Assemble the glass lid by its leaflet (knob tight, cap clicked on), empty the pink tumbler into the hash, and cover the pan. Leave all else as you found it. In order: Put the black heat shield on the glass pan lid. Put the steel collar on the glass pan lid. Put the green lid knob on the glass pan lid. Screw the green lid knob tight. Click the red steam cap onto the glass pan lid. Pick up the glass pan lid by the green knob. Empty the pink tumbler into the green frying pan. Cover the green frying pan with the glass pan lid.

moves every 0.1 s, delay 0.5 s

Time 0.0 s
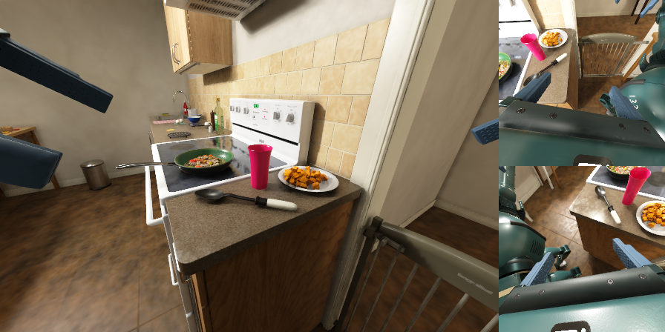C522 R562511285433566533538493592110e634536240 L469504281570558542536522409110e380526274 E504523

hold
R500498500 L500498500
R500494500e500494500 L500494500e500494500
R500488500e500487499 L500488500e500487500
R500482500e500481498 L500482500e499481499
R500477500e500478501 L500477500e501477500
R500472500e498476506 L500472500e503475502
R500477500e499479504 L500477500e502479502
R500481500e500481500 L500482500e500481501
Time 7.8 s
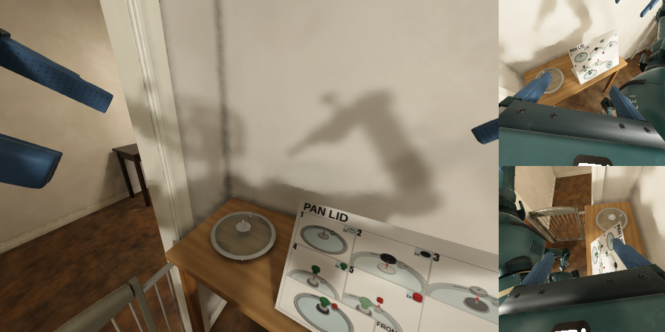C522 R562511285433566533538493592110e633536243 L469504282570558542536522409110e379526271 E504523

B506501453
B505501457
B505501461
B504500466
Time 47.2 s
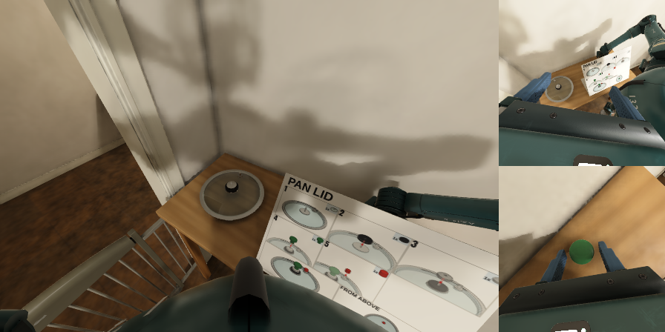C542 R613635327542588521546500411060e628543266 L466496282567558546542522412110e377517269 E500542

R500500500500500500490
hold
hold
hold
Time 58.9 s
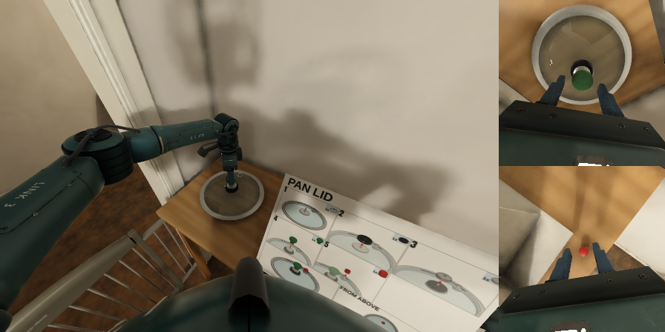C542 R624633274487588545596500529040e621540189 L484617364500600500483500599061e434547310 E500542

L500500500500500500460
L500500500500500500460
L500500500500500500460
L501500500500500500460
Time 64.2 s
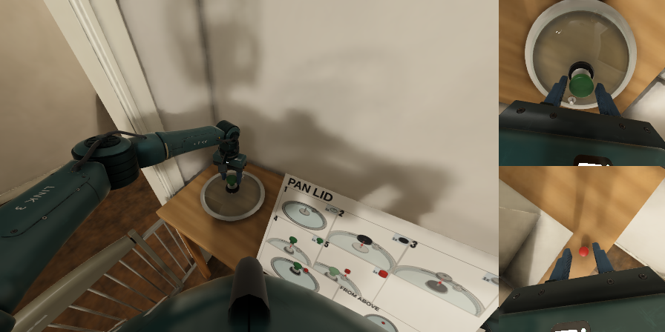C542 R624633274487589545596500529040e621540189 L484622365500600500404500526053e436550309 E500542

L500500500500440500500
L500500500501440499500
L500500500501439499500
L500500500501439499500
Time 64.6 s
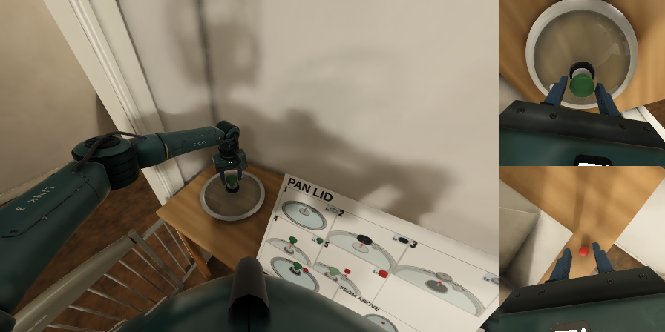C542 R624633274487588545596500529040e621540189 L484622365500600500418500443053e436550309 E500542

L500500500501439500500
L500500500501439500500
L500500500501439499500e501497502
L500500500500439499500
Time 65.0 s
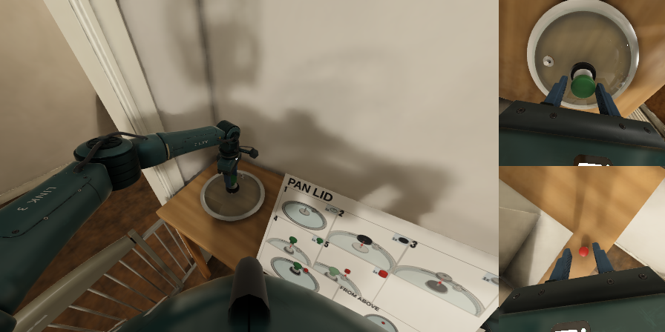C542 R624633274487589545596500529040e621540189 L484622365500600500481500402053e436550309 E500542

L500499500500440499500
L500500499501439500500
L500500500501439500500
L500500500501439499500
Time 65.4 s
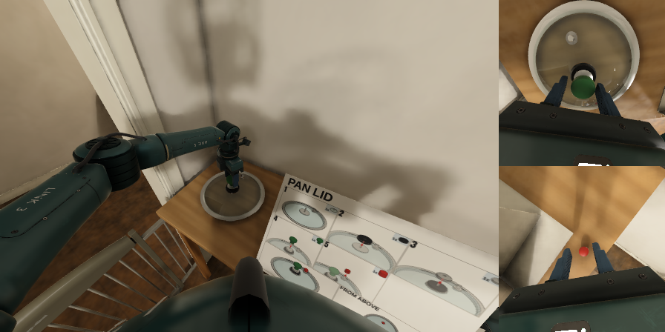C542 R624633274487588545596500529040e621540189 L484622365500600500573500432053e436550309 E500542

L500500500500440499500
L500500500500439499500
L500500500501440500500
L500500500501439500500
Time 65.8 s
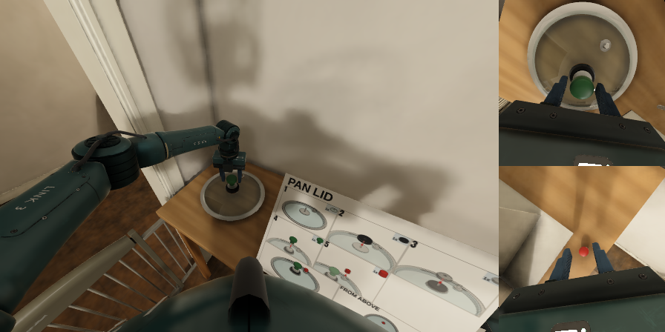C542 R624633274487588545596500529040e621540189 L484622364500600500600500502053e436550309 E500542

L500500500500439500500
L500500500500451499460
L500500500500474500460
L499500500500492500460
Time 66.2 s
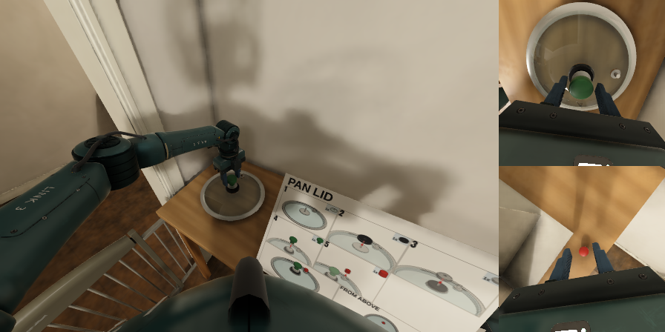C542 R624633274487589545596500529040e621540189 L484622365500600500552500585053e436550309 E500542

L500500501501499500460
L500500501501500500490
L500500501500501500490
L500500501500512500490
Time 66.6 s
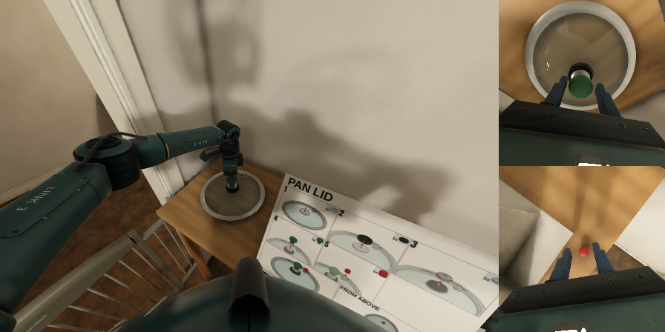C542 R624633274487589545596500529040e621540189 L484622365500600500478500598046e436550309 E500542

L500500501500535500500
L500500501500553500500
L500500501500560500500
L500500501500561501500
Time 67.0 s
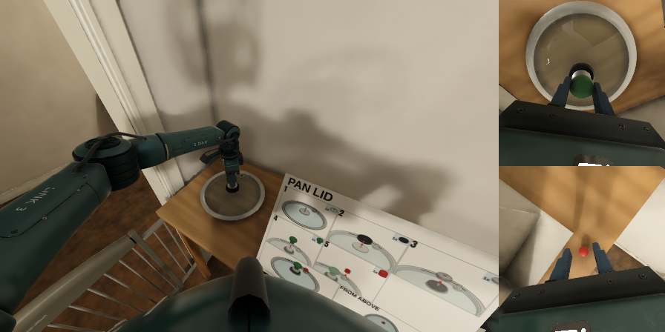C542 R624633274487588545596500529040e621540189 L484622364500600499476500597040e436550309 E500542

L500500501499560501500
L500500501499560501500
L500500500499561501500
L500500500499561502500
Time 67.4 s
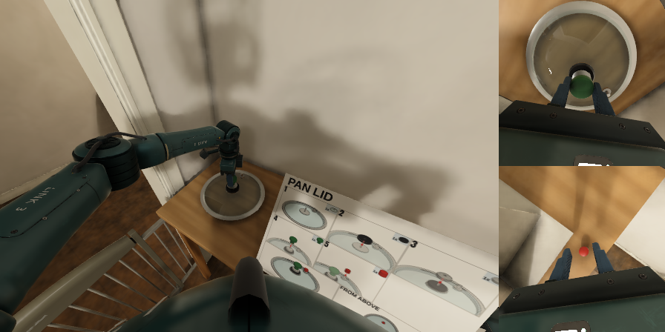C542 R624633274487588545596500529040e621540189 L484622364500600500530500595040e435550309 E500542

L500500500499561502500
L500500499500561502500
L500500499500560502500
L500500499500561503500
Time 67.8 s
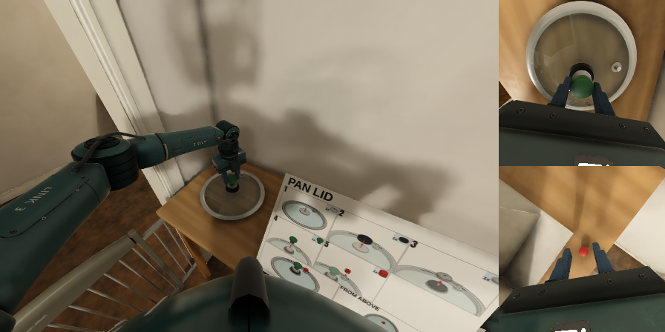C542 R624633274487588545596500529040e621540189 L484622365501600500588499547040e435550309 E500542

L500500500500561502500
L500500500501561502500
L500500500501561501500
L500500500501561501500
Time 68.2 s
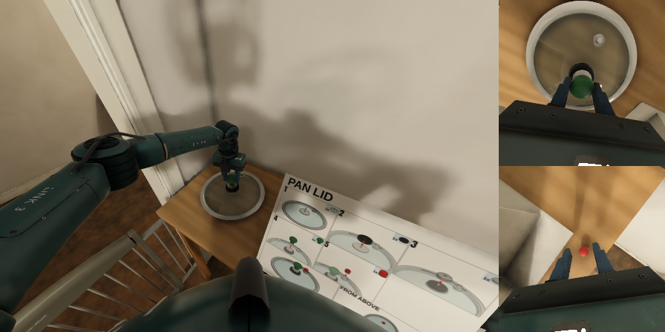C542 R624633274487589545596500529040e621540189 L484622364502600500587498452040e435550309 E500542

L500500500501561501500
L500500501500561501500
L500500501500561500500
L500500501500561500500
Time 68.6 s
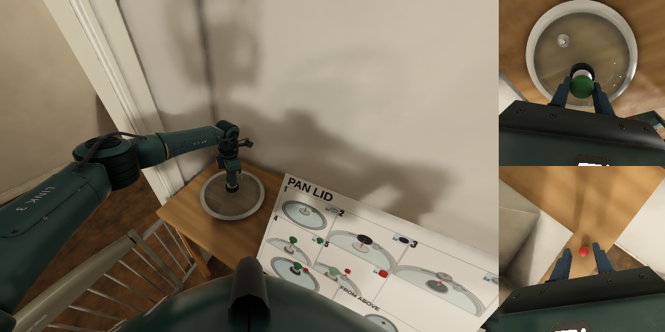C542 R624633274487589545596500529040e621540189 L484622364501600499529499404040e436550309 E500542

L500500500500561501500
L500500500500561501500
L500500501499561501500
L500500501499550501500
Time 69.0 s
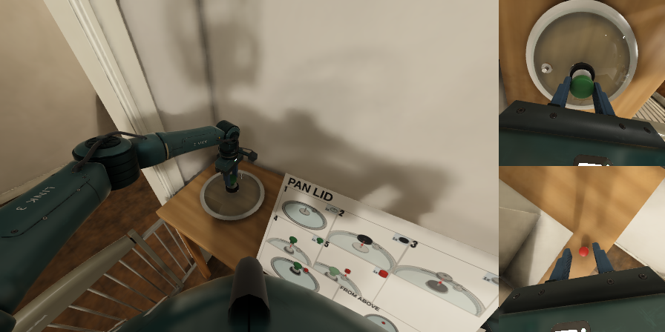C542 R624633274487588545596500529040e621540189 L484622364500600499443499418040e436550309 E500542

L500500501500526501500
hold
hold
L501500501500500501513
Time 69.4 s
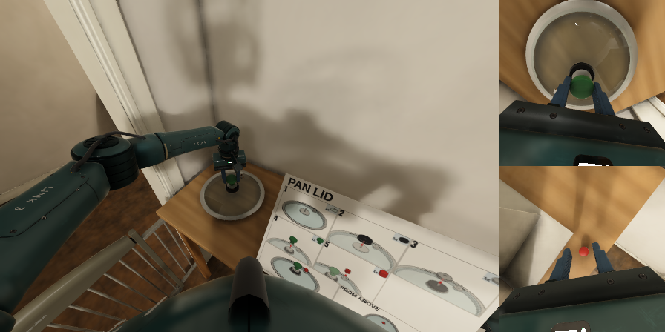C542 R624633274487589545596500529040e621540189 L484622364501600500400501492040e435550309 E500542

hold
hold
hold
L499500499501497500500
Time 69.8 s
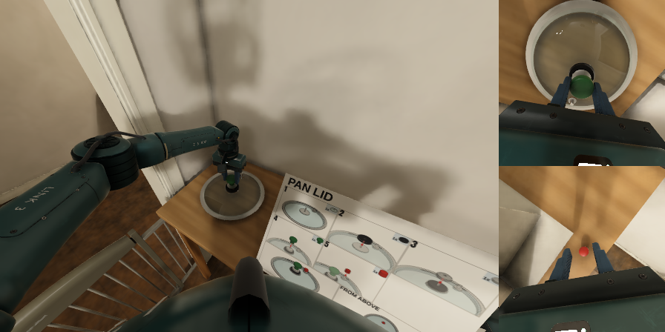C542 R624633274487588545596500529040e621540189 L484622364501600500407501537040e435550309 E500542

L499500499501478500500
L500500500500455500500
L500500501500442500500
L500500500501439499500
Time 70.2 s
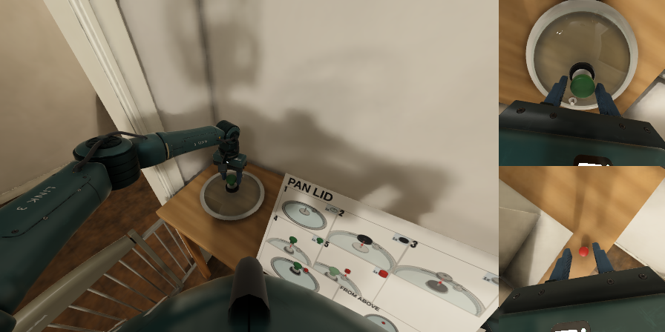C542 R624633274487589545596500529040e621540189 L484622365500600499407500537053e436550309 E500542

L500500500501439499500
L500500500501439499500
L500500500501439500500
L500500500501439500500
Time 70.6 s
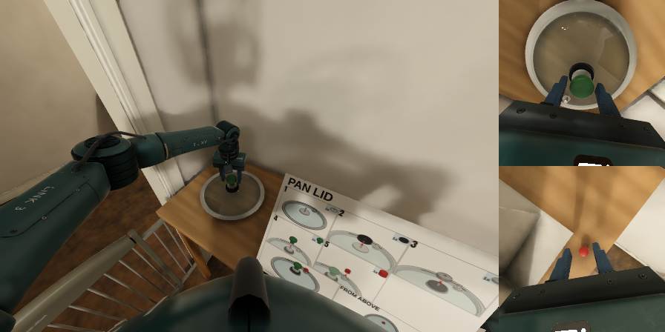C542 R624633274487588545596500529040e621540189 L484622365500600500400500495053e436550309 E500542

L500500500500439499500e500497500
L500500500501439499500
L500500500501439499500
L500500500501440499500
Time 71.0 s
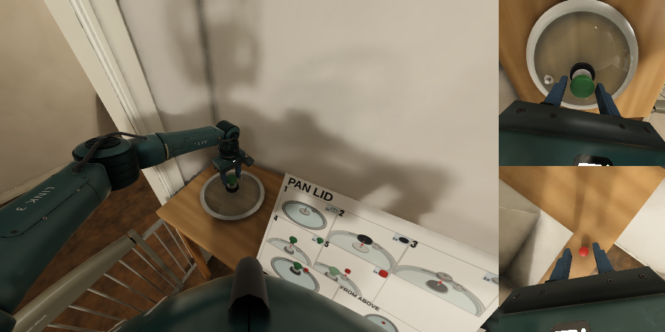C542 R624633274487589545596500529040e621540189 L484622365500600500441500419053e436550309 E500542

L500500500500439499500
L500500500500439500500
L500501500501439500500
L500500500501439500500
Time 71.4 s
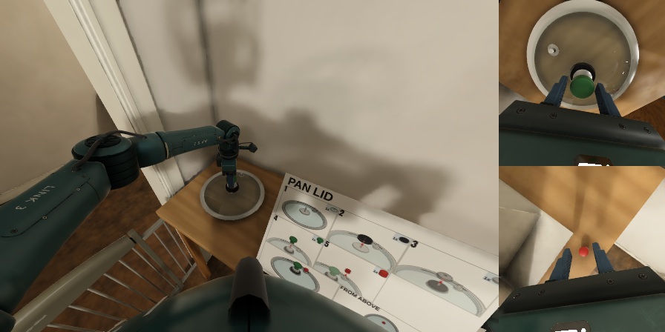C542 R624633274487588545596500529040e621540189 L484622365500600500526500404053e436549309 E500542

L500500499501439499500
L500500500501440499500
L500500500501440499500
L500500500500439499500
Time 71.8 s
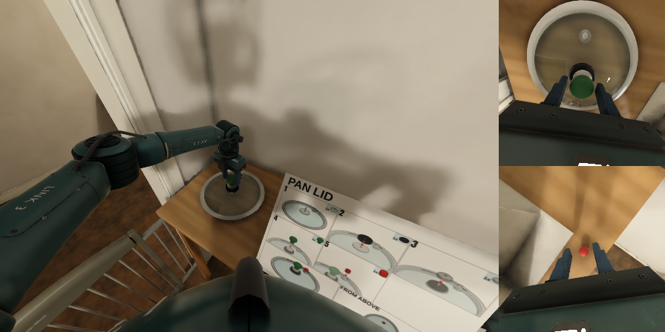C542 R624633274487589545596500529040e621540189 L484622365500600500592500460053e436550309 E500542

L500500500500439500500
L500500500500439500500
L500500500501439500500
L500500500501442499460
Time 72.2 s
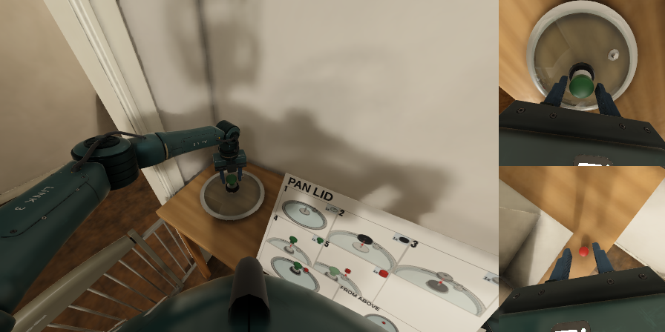C542 R624633274487589545596500529040e621540189 L484622364500600500593500535053e435550309 E500542

L500500500500462499460
L500500500500485500460
L500500500500497500460
L500500500500503500490
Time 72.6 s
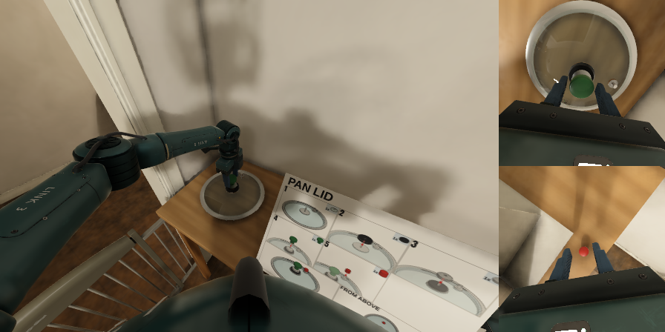C542 R624633274487589545596500529040e621540189 L484622365500600500531500595053e436550309 E500542

L500500500500521500490
L500500500500542501490
L500500500500553501500
L500500500499556501500
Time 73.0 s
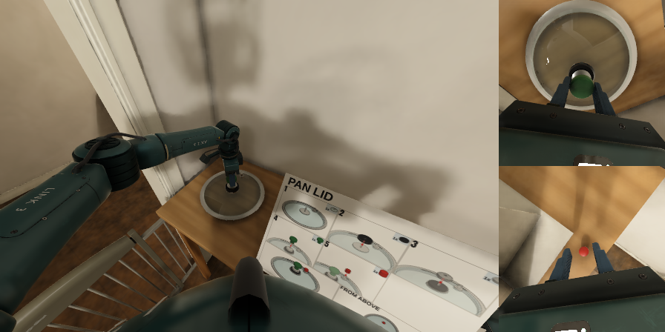C542 R624633274487588545596500529040e621540189 L484622365500600500475500597040e436551309 E500542

L500500500499557501500
L500500500499556501500
L500500500499556501500
L500500500499557502500
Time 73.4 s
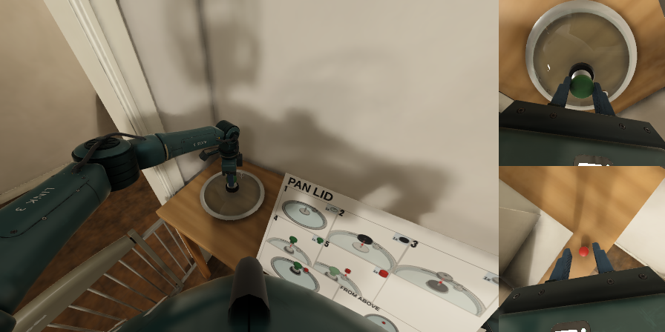C542 R624633274487588545596500529040e621540189 L484622364500600500505500600040e435551309 E500542

L500500500499556502500
L500500500499556502500
L500500500500557502500
L500500500500556503500
